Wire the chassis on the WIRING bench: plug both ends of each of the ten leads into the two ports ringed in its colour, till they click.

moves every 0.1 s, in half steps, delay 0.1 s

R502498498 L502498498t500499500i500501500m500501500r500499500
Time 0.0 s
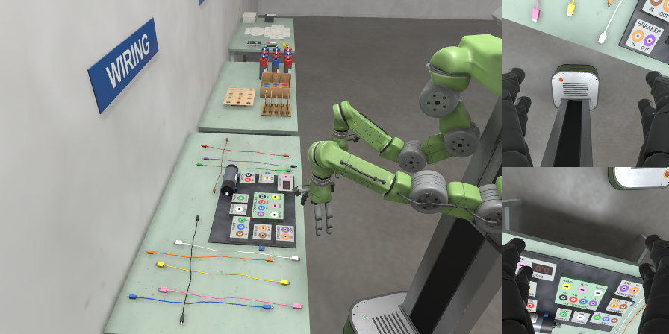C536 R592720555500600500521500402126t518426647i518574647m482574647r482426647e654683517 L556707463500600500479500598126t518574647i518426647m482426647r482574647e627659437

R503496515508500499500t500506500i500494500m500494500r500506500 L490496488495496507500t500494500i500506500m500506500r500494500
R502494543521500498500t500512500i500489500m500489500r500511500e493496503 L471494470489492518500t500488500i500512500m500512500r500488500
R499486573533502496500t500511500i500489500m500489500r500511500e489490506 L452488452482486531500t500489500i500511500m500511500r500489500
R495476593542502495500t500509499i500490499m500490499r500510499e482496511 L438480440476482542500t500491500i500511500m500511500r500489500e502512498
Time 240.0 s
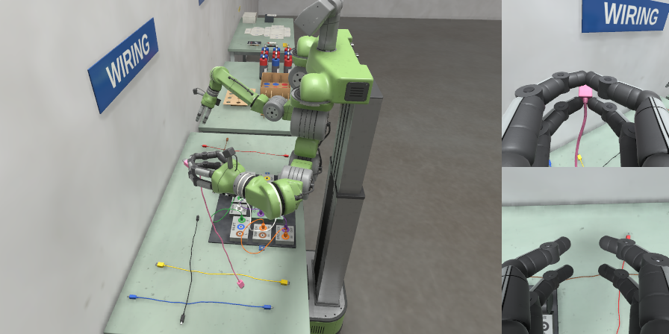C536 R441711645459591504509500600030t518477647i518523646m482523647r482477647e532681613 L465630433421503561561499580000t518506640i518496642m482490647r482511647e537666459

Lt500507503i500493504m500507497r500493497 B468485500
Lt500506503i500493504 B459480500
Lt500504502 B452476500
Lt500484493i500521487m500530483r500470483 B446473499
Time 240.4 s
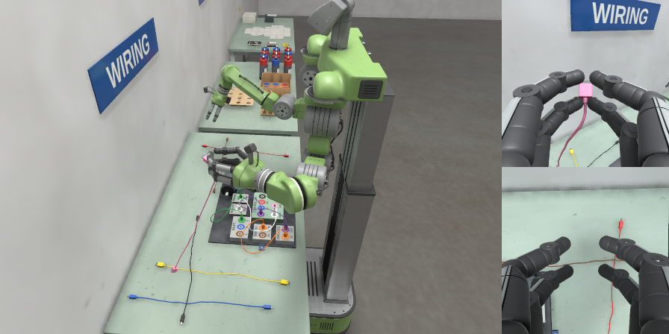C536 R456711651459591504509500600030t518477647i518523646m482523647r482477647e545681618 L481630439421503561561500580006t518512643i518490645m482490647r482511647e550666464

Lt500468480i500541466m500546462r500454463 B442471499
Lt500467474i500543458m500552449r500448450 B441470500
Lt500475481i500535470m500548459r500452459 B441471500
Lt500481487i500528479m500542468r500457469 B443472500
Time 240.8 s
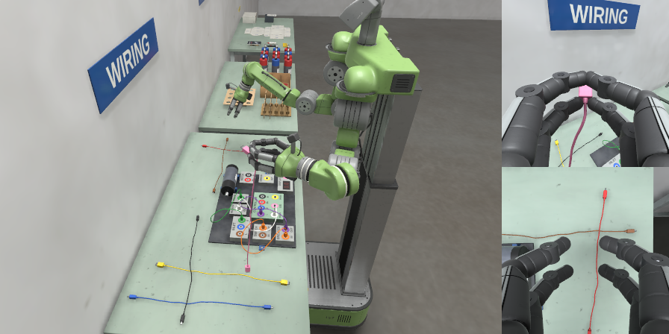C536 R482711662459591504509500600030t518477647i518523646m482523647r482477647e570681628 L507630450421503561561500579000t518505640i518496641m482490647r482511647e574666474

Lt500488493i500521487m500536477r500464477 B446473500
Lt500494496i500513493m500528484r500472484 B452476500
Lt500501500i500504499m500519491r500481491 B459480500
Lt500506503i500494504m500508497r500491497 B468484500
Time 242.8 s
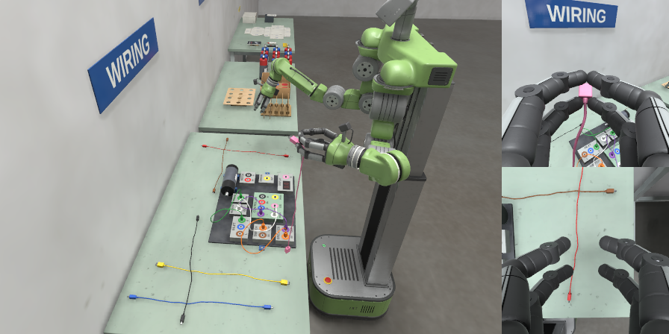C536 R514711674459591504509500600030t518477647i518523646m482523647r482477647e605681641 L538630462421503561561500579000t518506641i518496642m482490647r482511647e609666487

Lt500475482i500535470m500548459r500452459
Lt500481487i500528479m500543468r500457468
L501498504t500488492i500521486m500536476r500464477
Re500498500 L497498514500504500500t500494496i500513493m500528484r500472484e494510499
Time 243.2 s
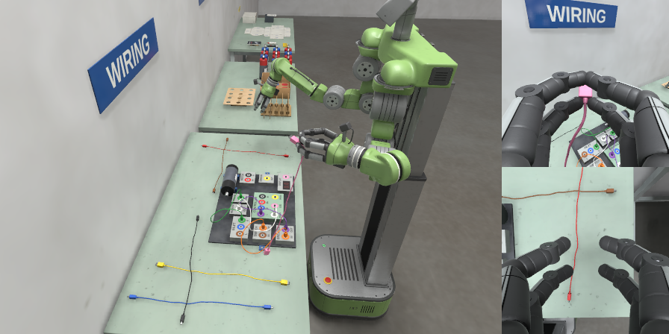C536 R514711674459591504509500600030t518477647i518523646m482523647r482477647e605681641 L538630462421503561561500579000t518505640i518495642m482490647r482510647e609666487

L491498529500508500500t500501500i500504499m500519491r500481491
L486498544500510500500t500506503i500494504m500509497r500492497
L483498560500514500500t500506503i500493504m500507497r500493497
L481500580500520500500t500504502
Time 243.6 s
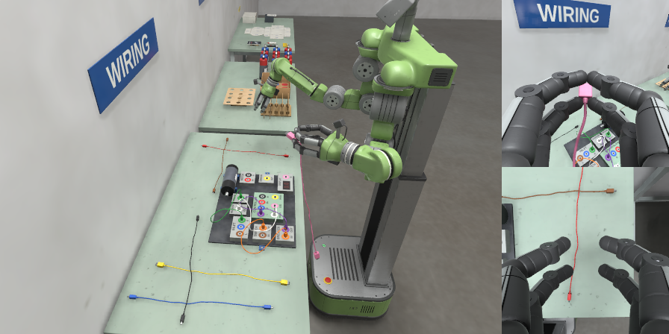C536 R514711674459591504509500600030t518477647i518523646m482523647r482477647e605681641 L536630467423503564564500577000t518508642i518494643m482490647r482511647e608668488

L482498596498526502500t500485492i500521487m500530482r500470483
L483498615500530502500t500469480i500541466m500546462r500454463
L483498627500536500500t500467475i500542458m500552449r500448450
L482498631500540500500t500475482i500535470m500548459r500452459
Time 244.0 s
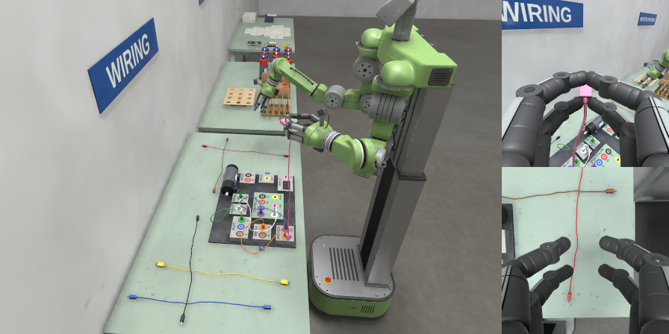C536 R514711674459591504509500600030t518477647i518523646m482523647r482477647e605681641 L531630491438503579579500562000t518505641i518496642m482490647r482511647e604671495

L480498633500542500500t500481488i500528479m500542468r500457469
L480500633500544500500t500488492i500521486m500536476r500464477
L478500632500546500500t500494496i500513493m500528484r500472484
L478498632500546500500t500501500i500504499m500519491r500481491
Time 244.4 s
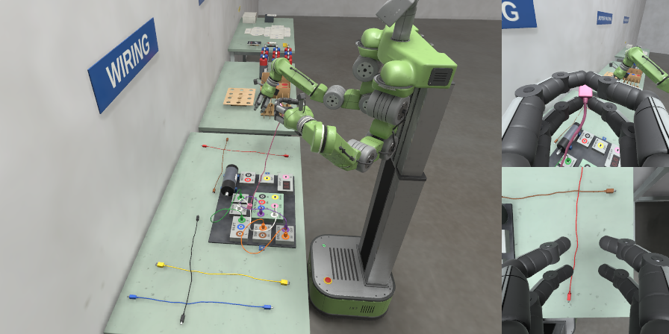C536 R514711674459591504509500600030t518477647i518523646m482523647r482477647e605681641 L528630520466503594594500534000t518505640i518495642m482490647r482511647e597672503

L478498632500542500500t500506503i500495503m500508496r500492496
L479500634500540500500t500506503i500493504m500507497r500493497
L479500634500538500500
L479500634500534500500t500485492i500520487m500530482r500470483
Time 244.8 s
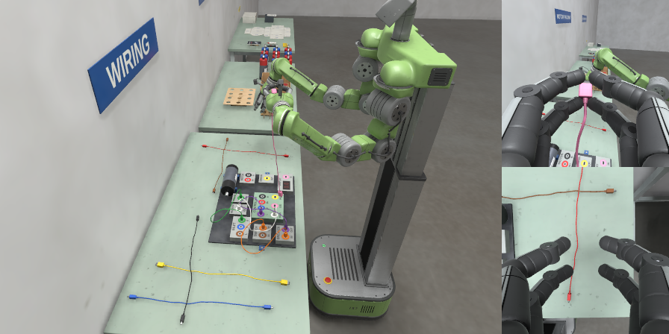C536 R514711674459591504509500600030t518477647i518523646m482523647r482477647e605681641 L523630548496503600600500504005t518512643i518491645m482490647r482511647e585671511

L479502634500530500500t500469480i500541466m500546462r500454463
L479504634500528502500t500467475i500543458m500552449r500448450
L480506633500526502500t500475483i500535471m500548459r500452460
L482506633500522500500t500482488i500528479m500542468r500457469
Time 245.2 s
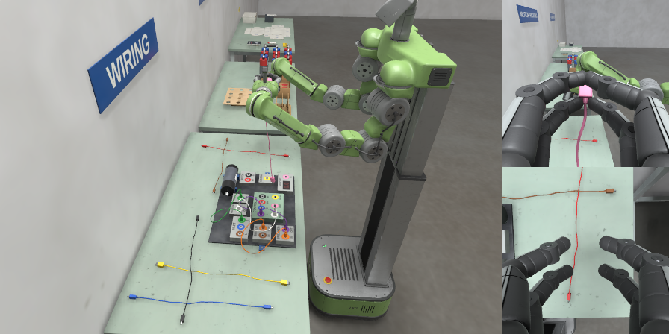C536 R514711674459591504509500600030t518477647i518523646m482523647r482477647e605681641 L519631577520504598598500480000t518504640i518496642m482490647r482511647e574668522

L482508633500516500500t500488492i500521486m500536476r500464477
L483510635t500494496i500513493m500528484r500472485
L484512631498500502500t500501500i500504499m500519491r500481491
L486516621496494501500t500506503i500494504m500508497r500492497
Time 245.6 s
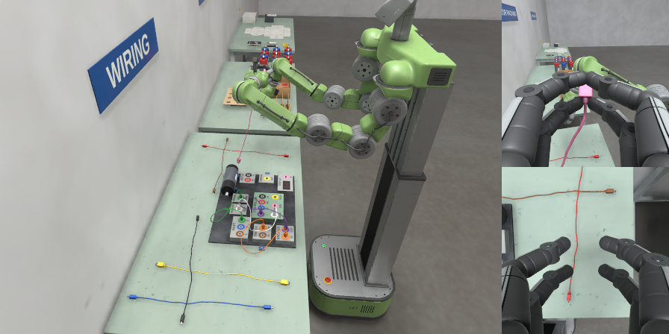C536 R514711674459591504509500600030t518477647i518523646m482523647r482477647e605681641 L516633602530504595595500470000t518506640i518495642m482490647r482511647e566665536

L488518612496490501500t500506503i500493504m500507497r500493497
L490520600496486501500t500504502
L490522590493486503500t500485492i500521487m500530482r500470483
L492520578493486503500t500469480i500541466m500546462r500454463
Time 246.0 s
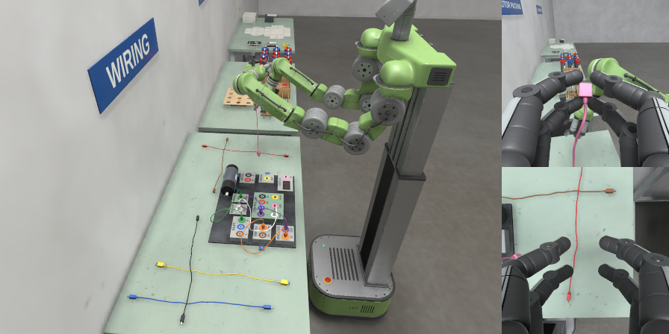C536 R514711674459591504509500600030t518477647i518523646m482523647r482477647e605681641 L513637629525508597597500475006t518512643i518490646m482490647r482511647e564664547

L493520570493486503500t500467475i500543458m500552449r500448450
L493518558494486501500t500475483i500535470m500548459r500452460
L495516548496488501500t500482488i500528479m500542468r500457469
L495512538498490502500t500488492i500521486m500536476r500464477
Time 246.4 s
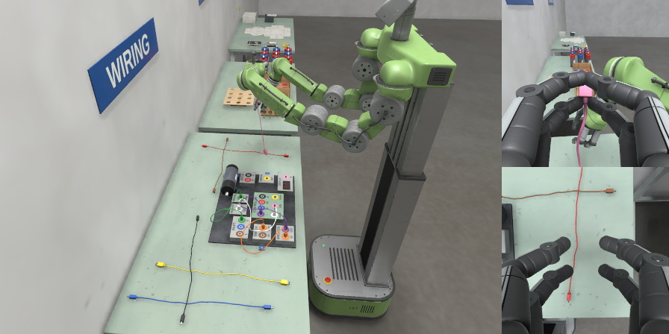C536 R514711674459591504509500600030t518477647i518523646m482523647r482477647e605681641 L511641643518512598598500482000t518504640i518496642m482490647r482510647e566665554

L497508530498492502500t500494496i500513492m500528484r500472484
L498506520498494502500t500501500i500504498m500519491r500482491
L500504510498496500500t500506503i500495503m500509496r500492496
L502502502t500506503i500493504m500507497r500493497
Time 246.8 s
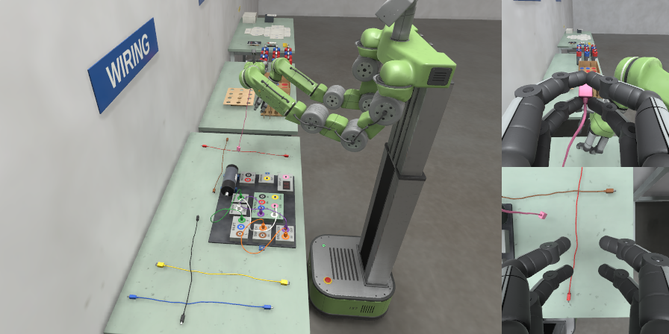C536 R514711674459591504509500600030t518477647i518523646m482523647r482477647e605681641 L509644651512514598599500488000t518507641i518495642m482490647r482511647e566665558

L504498499500498500500
Lt500485492i500521487m500530482r500470483
L503498496t500469481i500541467m500546463r500454464
Lt500467475i500543458m500552449r500448450
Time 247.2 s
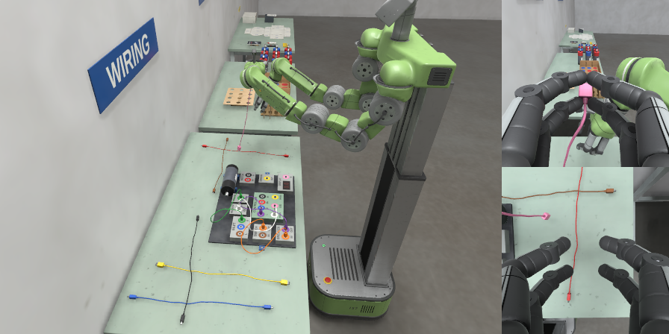C536 R514711674459591504509500600030t518477647i518523646m482523647r482477647e605681641 L510644651511515598599500489000t518508642i518494644m482490647r482511647e567665558

Lt500475482i500535470m500548459r500452460
L503498494t500482487i500529478m500543468r500457469
L503498492t500488492i500521486m500536476r500464477
Lt500495497i500513493m500528484r500472485
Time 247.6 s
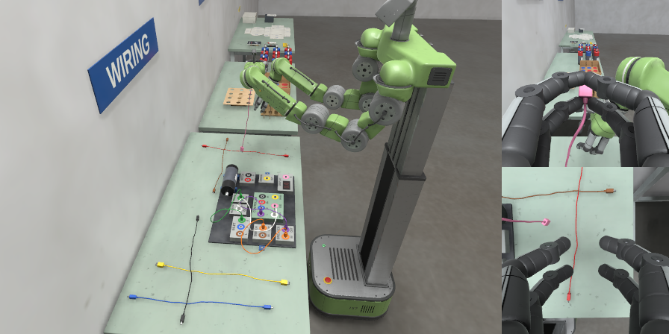C536 R514711674459591504509500600030t518477647i518523646m482523647r482477647e605681641 L509644651511515598599500489000t518504640i518495642m482490647r482511647e567665558

Lt500501500i500504498m500519491r500481491
Lt500506503i500495503m500508496r500492497
Lt500506503i500493504m500507497r500493497
hold
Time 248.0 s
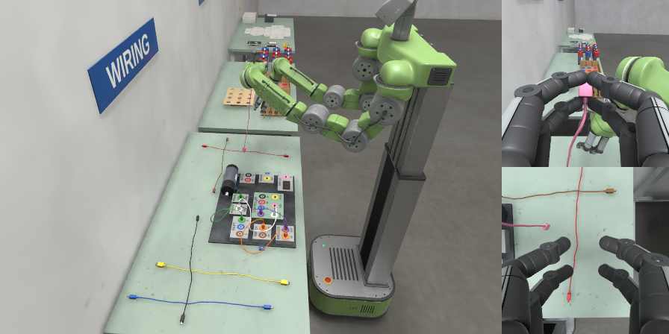C536 R514711674459591504509500600030t518477647i518523646m482523647r482477647e605681641 L509644650511515598599500489000t518509642i518493644m482490647r482511647e567666558

Lt500486493i500519489m500528484r500472484
Lt500470482i500540469m500545465r500455466
Lt500466475i500544457m500552450r500448450
L504518499500494500500t500474482i500536469m500548459r500452460
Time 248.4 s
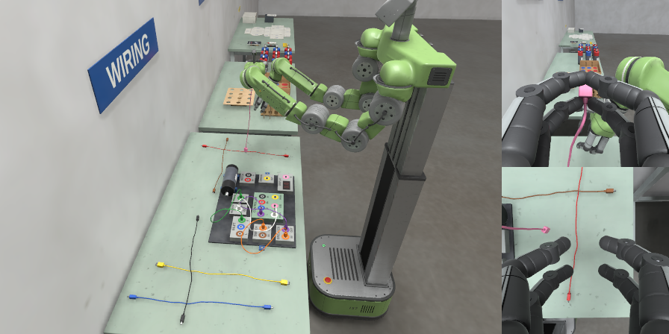C536 R514711674459591504509500600030t518477647i518523646m482523647r482477647e605681641 L509644650511515598599500489000t518505641i518495642m482490647r482511647e567665558

L508550501498486502500t500481487i500530477m500542468r500457468
L513580484496478501500t500488492i500523485m500536477r500464477
L518594457498470500500t500494496i500514492m500528484r500472484
L522592427498466500500t500500499i500505498m500519491r500481491
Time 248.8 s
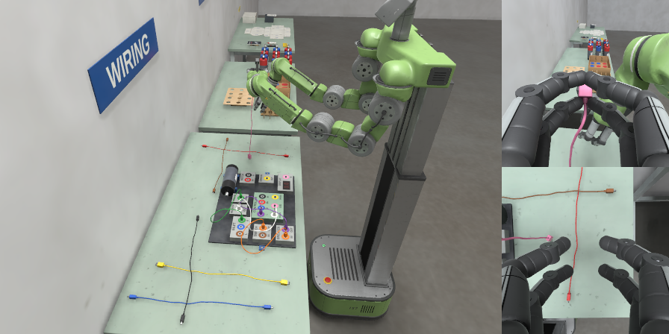C536 R514711675459591503509500600030t518477647i518523646m482523647r482477647e605681641 L510657649499517599600500501000t518505641i518495643m482490647r482511647e573674556

L523578407500464500500t500506503i500495503m500509497r500492497
L525566395498460500500t500506502i500493503m500507497r500493497
L527556389498458500500t500505502
L527550387494458497500t500485492i500521487m500530482r500470483
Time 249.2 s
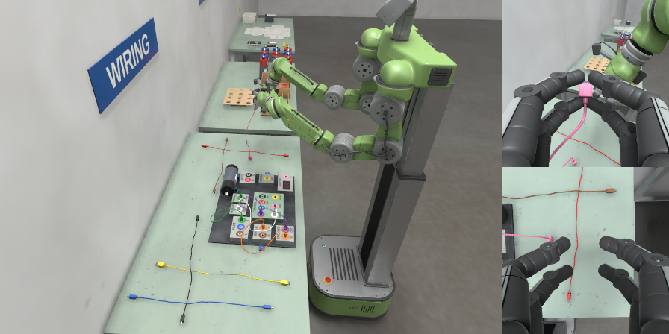C536 R514711674459591503509500600030t518477647i518523646m482523647r482477647e605681641 L514673629471518594595501530005t518511643i518490645m482490647r482511647e595691543

L525548387491456494500t500470480i500541467m500546462r500454463
L525548389485456491500t500467475i500543458m500552449r500448450
L522552390480456486500t500475483i500535471m500548459r500452460
L519556398475456479500t500482488i500528479m500542468r500457469
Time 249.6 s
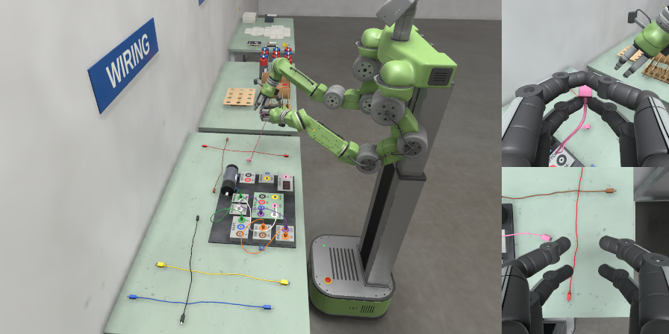C536 R514711674459591503509500600030t518477647i518523646m482523647r482477647e605681641 L519684604444527578581500558000t518504640i518496642m482490647r482511647e619696532

L515558405473458473500t500488492i500521486m500536476r500464477
L512560413471460468500t500494496i500513493m500528484r500472484
L511562421472462464500t500501500i500504499m500518491r500481491
L508566426473464460500t500506503i500495503m500508496r500491496
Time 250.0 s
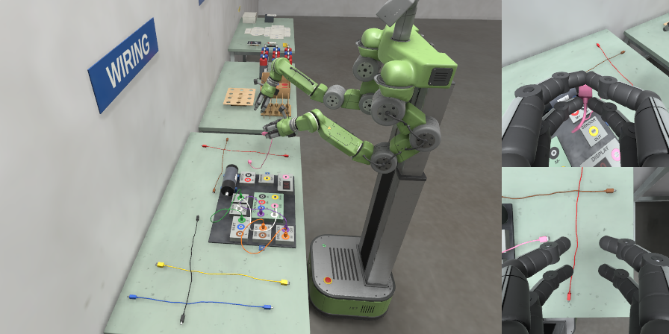C536 R514711674459591504509500600030t518477647i518523646m482523647r482477647e605681641 L521696584432552552560500580000t518506640i518495642m482490647r482511647e631692527

L507570428475464459500t500506503i500493504m500507497r500493497
L506572432477466457500
L503570438480468456500t500485493i500521488m500530483r500470483
L501568441480472452500t500469481i500541467m500546463r500454464
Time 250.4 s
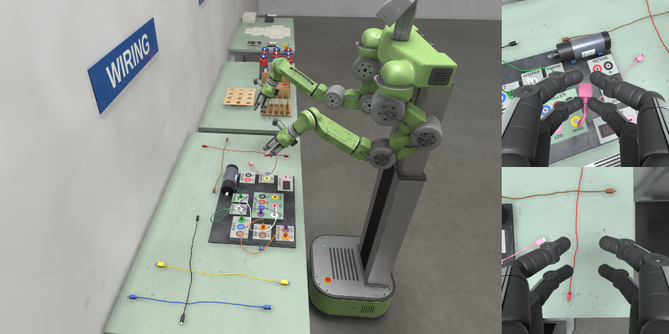C536 R514711674459591504509500600030t518477647i518523646m482523647r482477647e605681641 L522712569443578525539499592006t518512643i518490646m482490647r482511647e629687528

L500564447483476450500t500467475i500543458m500552450r500448450
L499560451485478448500t500475481i500535469m500548459r500452459
L500558455485482446500t500482487i500529478m500543468r500458469
L499554459487486447500t500488492i500521485m500536476r500464477
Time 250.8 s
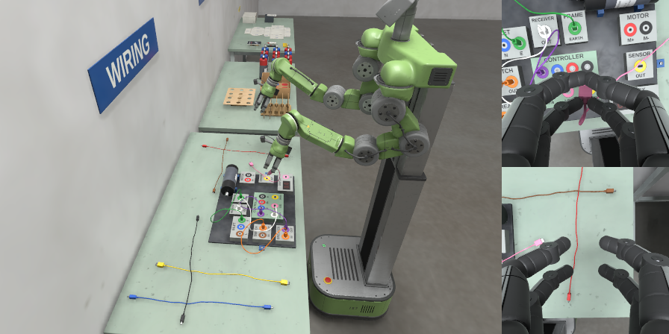C536 R514711674459591504509500600030t518477647i518523646m482523647r482477647e605681641 L523727557473596507522499598000t518504640i518495642m482490647r482510647e614686533

L501550462489488447500t500494496i500513492m500528484r500472484
L503548462491490448500t500501500i500504498m500519491r500481491
L503548464493490448500t500506503i500495504m500509497r500492497
L502540470496492457500t500506503i500493504m500507497r500493497
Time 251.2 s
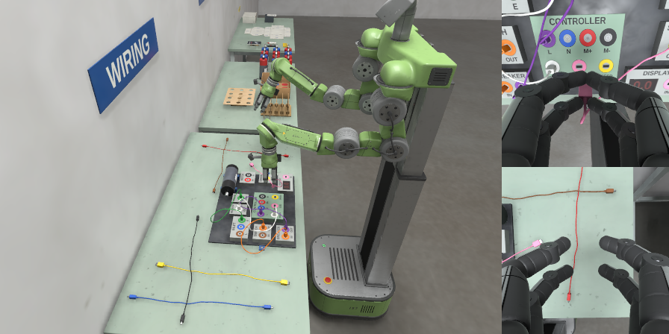C536 R514711674459591504509500600030t518477647i518523646m482523647r482477647e605681641 L524738549512599499513500599000t518507641i518495642m482490647r482511647e595680536

L502524480497496471500
L504510491499498486500t500485492i500521487m500530482r500470483
L505502497t500469480i500541466m500546462r500454463
Lt500467475i500543458m500552449r500448450
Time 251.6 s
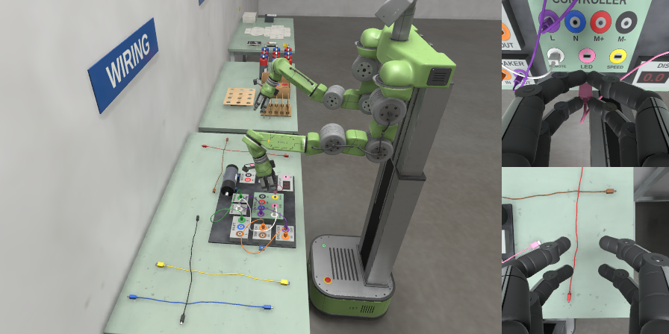C536 R514711674459591504509500600030t518477647i518523646m482523647r482477647e605681641 L524743545531595498510499600000t518506641i518496642m482490647r482511647e582676536

Lt500475483i500535470m500548459r500452460
Lt500482488i500529478m500542468r500457469
L500500498t500488492i500521486m500536476r500464477
L500500498t500494496i500513492m500528484r500472484
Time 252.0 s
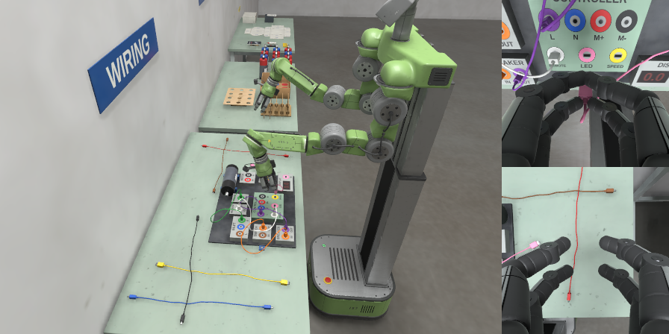C536 R514711674459591504509500600030t518477647i518523646m482523647r482477647e605681641 L524743545531595497510499600000t518504640i518495642m482490647r482511647e581676536

L500500500t500501500i500504498m500519491r500481491
Lt500506503i500495503m500508496r500492496
Lt500506503i500493504m500507497r500493497
Li500495503
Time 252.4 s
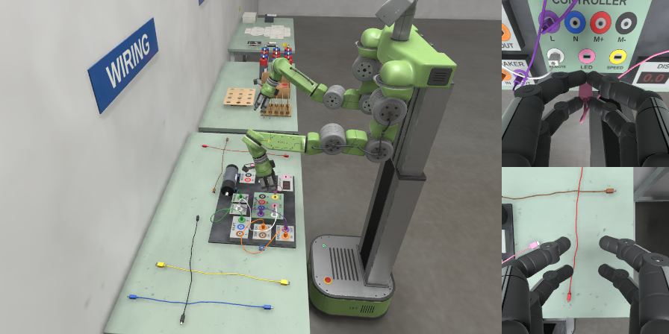C536 R514711674459591504509500600030t518477647i518523646m482523647r482477647e605681641 L524743545531595498510499600000t518508641i518494643m482490647r482511647e581676536

Lt500485492i500521487m500530482r500470483
Lt500470481i500541467m500546463r500454464
Lt500467475i500542458m500552449r500448450
L502512500498500500500t500474481i500536468m500549457r500451458
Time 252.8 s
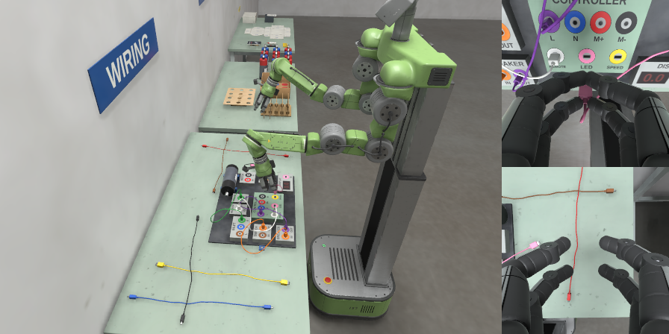C536 R514711674459591504509500600030t518477647i518523646m482523647r482477647e605681641 L524743545530595498510499600000t518505641i518496642m482490647r482511647e581676536

L504546503498498500500t500481487i500530477m500544467r500456467
L504568503498498502500t500487492i500523485m500537475r500463476
L502564500t500493496i500515492m500529483r500471484
L502546500t500499499i500506497m500520489r500480490
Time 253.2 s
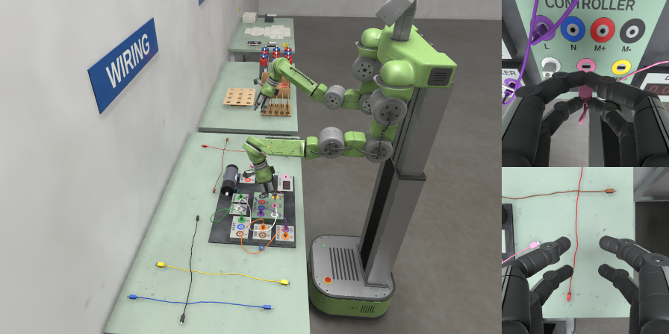C536 R514711674459591504509500600030t518477647i518523646m482523647r482477647e605681641 L524753546531595496509501600000t518505640i518495642m482490647r482511647e581680537

L502532500t500505502i500497502m500511495r500489495
L502522500500500500500t500507503i500493504m500507497r500493497
L502518498
L504516499t500490496i500514493m500523488r500477488
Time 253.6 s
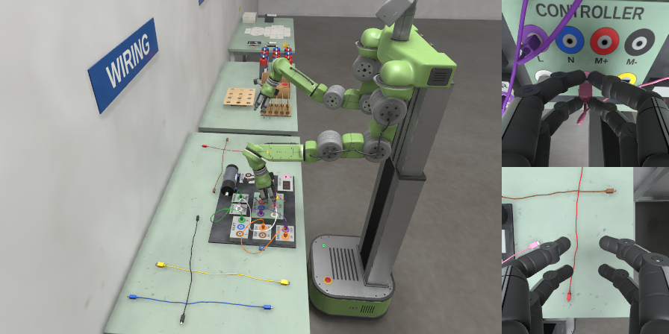C536 R514711674459591504509500600030t518477647i518523646m482523647r482477647e605681641 L524760546531595496509501600004t518511643i518491645m482490647r482511647e580684537

L504512499t500473484i500536473m500542469r500458470
L506512499t500465474i500545456m500552450r500448451
L507512497t500472480i500537466m500550456r500451457
Lt500479486i500531476m500544466r500456467
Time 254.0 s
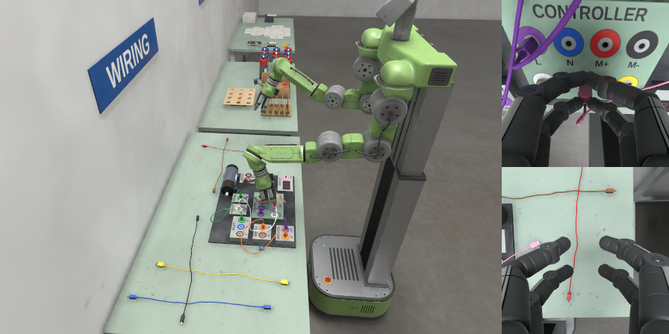C536 R514711674459591504509500600030t518477647i518523646m482523647r482477647e605681641 L524761546531595496509501600000t518504641i518496642m482490647r482511647e579685537

Lt500485491i500524483m500538474r500462475
Lt500492495i500516490m500530482r500470483
Lt500498498i500507496m500522489r500479489
Lt500505502i500498502m500512495r500488496
Lt500507503i500493504m500507497r500493498
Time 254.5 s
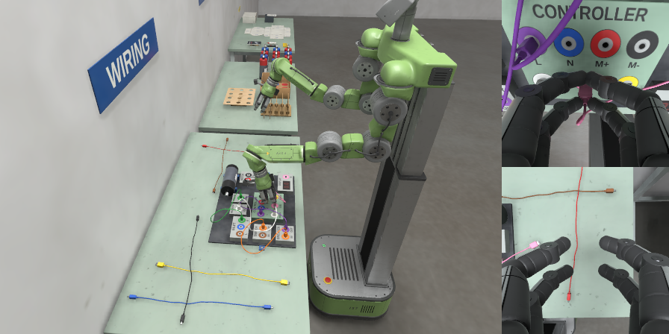C536 R514711674459591504509500600030t518477647i518523646m482523647r482477647e605681641 L524761546531595496509501600000t518507641i518495642m482490647r482511647e579685537

L506516499
Re498498500 L506522499t500495499i500507497m500517493r500484493e504520501
Re498496500 L509526498t500477488i500531479m500537476r500463476e506526499
L511524496t500465475i500545458m500551454r500450455
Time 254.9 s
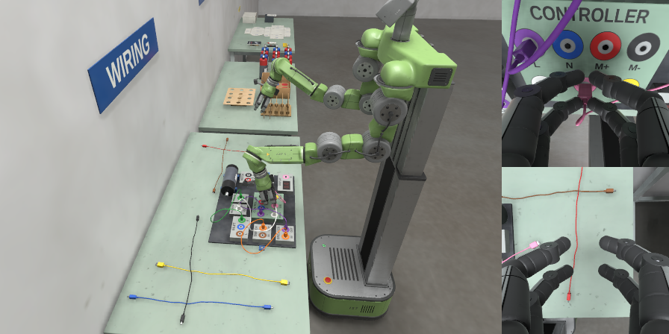C536 R514711674459591504509500600030t518477647i518523646m482523647r482477647e605681641 L524763546531595496509501600000t518508642i518494644m482490647r482510647e579686537

Lt500470477i500539463r500449455
Lt500477483i500533473m500546463r500454464
L509516498t500483489i500526481m500540472r500460473
L507508497t500490493i500518488m500533480r500468481
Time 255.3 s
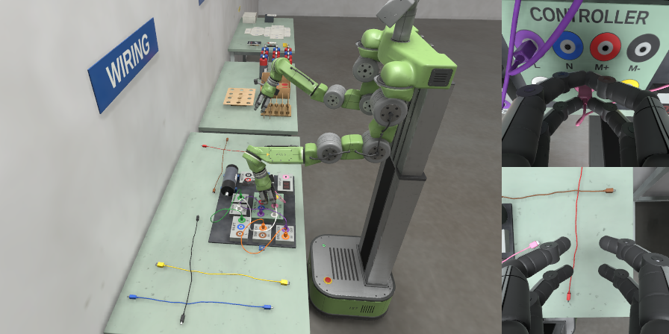C536 R514711675459591504509500600030t518477647i518523646m482523647r482477647e605681641 L524763546531595496509501600000t518505641i518496642m482490647r482510647e579687537

L507506497t500496498i500510495m500525488r500476488
Lt500503501i500500501m500515494r500486494
Lt500507503i500493504m500507498r500493498
hold
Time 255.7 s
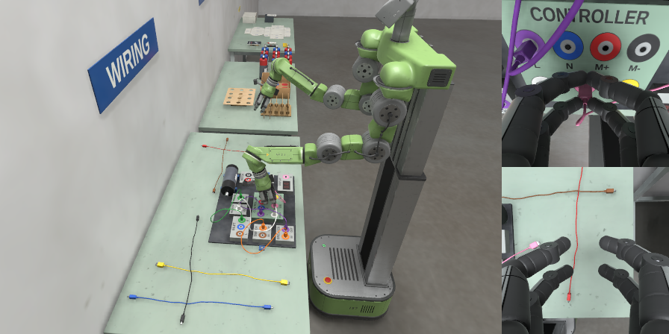C536 R514711674459591504509500600030t518477647i518523646m482523647r482477647e605681641 L524763546531595496509501600000t518508642i518494643m482490647r482510647e579687537

Lt500494498i500508496m500519491r500481491
Lt500476486i500532477m500539473r500461474
Lt500465475i500545458m500552452r500449453
Lt500472480i500537467m500550457r500451458
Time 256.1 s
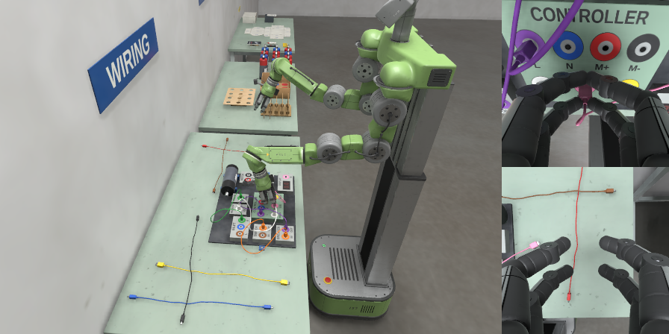C536 R514711674459591504509500600030t518477647i518523646m482523647r482477647e605681641 L524763546531595496509501600000t518506641i518496642m482490647r482510647e580687537

Lt500479486i500531476m500545466r500456467
Lt500485490i500524483m500538474r500462475
Lt500491495i500516491m500530483r500470483
Lt500495497i500510494m500525487r500475487
L504504499t500500498i500505497m500520490r500481490
L502500498t500508502i500493502m500507496r500493496
Lt500514504i500484505m500497499r500502499
L502498498t500513504i500483506m500495500r500504500
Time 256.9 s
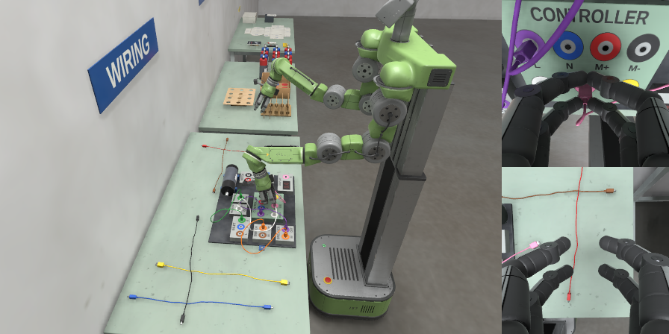C536 R514711674459591504509500600030t518477647i518523646m482523647r482477647e605681641 L524763546531595496509501600000t518509641i518494642m482490647r482511647e579687537

L502494498t500507502i500490503m500495500r500505500
L502490498t500501501i500498501r500503501
L502482498t500498501i500502500m500499500
L502470500t500497501i500503500
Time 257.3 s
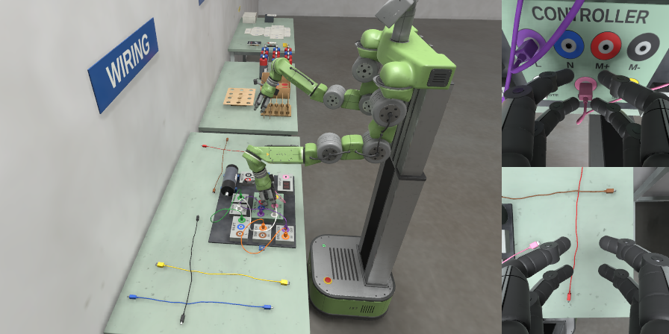C536 R514711674459591504509500600030t518477647i518523646m482523647r482477647e605681641 L524762546531595496509501600025t518520645i518480647m482485646r482515646e580686537

L502456500
L502446500t500498500i500502499
L500454510501506506500t500498500i500502499
L498468524503512515500
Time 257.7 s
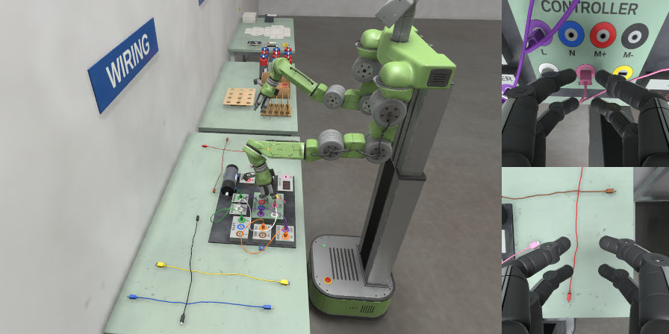C536 R514711674459591504509500600030t518477647i518523646m482523647r482477647e605681641 L524753546530595496509501600019t518517646i518482647m482485646r482515647e581682537

L495476548507522528500i500501500
L491472570509532540500t500499500i500501500
L489476581512536545500i500501500
L488482587516536546500t500503500i500497500m500497500r500503499
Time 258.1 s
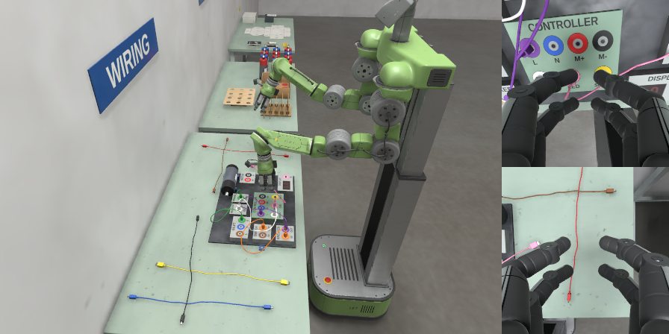C536 R514711674459591504509500600030t518477647i518523646m482523647r482477647e605681641 L522747556510599497524500597016t518516646i518484647m482485646r482515647e590684539

L486490589520536544500t500508501i500493500m500492500r500508500
L484496589522536545500
L484504589525536541500t500504500
L486508589527536540500
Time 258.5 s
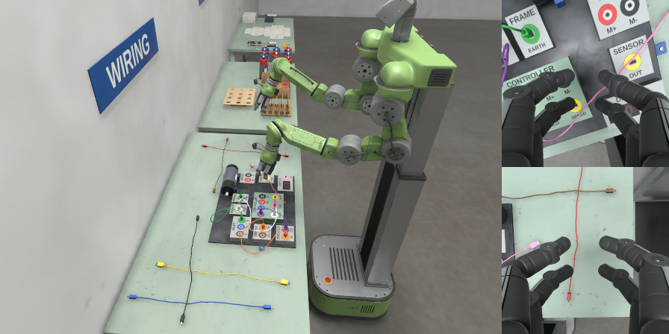C536 R514711674459591504509500600030t518477647i518523646m482523647r482477647e605681641 L518744576479597512549500587027t518522647i518479647m482479646r482521647e602691539

L486514589532536538500
L484520589534536537500
L484526585537534533500
L484528578537534531500
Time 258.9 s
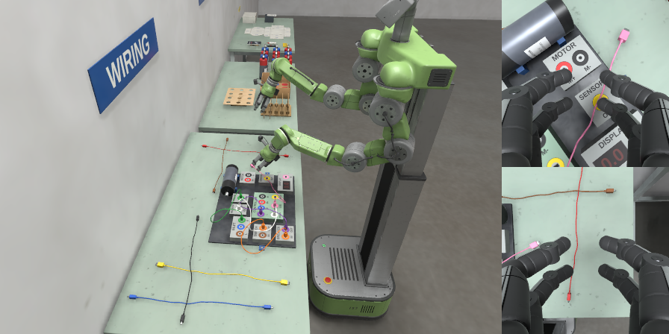C536 R514711674459591504509500600030t518477647i518523646m482523647r482477647e605681641 L514746593462585535568500573029t518523646i518477647m482477647r482523647e608699538

L483532570536532527500
L485534560533528522500
L486536552531524518500
L487538546530522516500
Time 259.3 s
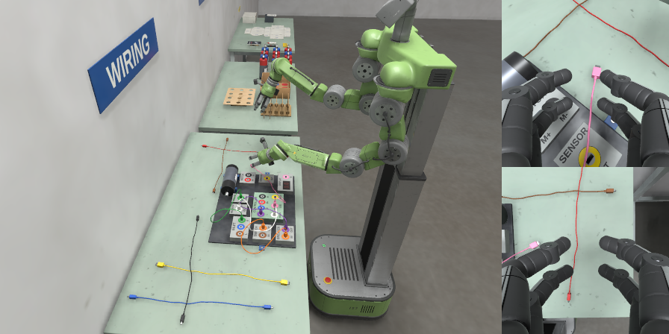C536 R514711674459591504509500600030t518477647i518523646m482523647r482477647e605681641 L510753613459562567585501552030t518523646i518477647m482477647r482523647e606706538

L488540543528520513500
L489542537524518511500
L491532525519514508500
L494518511513508505500
